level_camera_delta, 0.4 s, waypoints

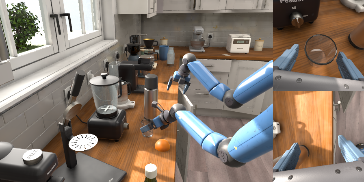R 243 505 1235, -23 93 28, 97 25 -5, 94. L 58 609 982, -58 65 50, 66 0 75, 94. Camera 671, -1 38 92, 100 2 0

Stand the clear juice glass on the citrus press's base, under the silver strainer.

R500500500 L491516509500500500500
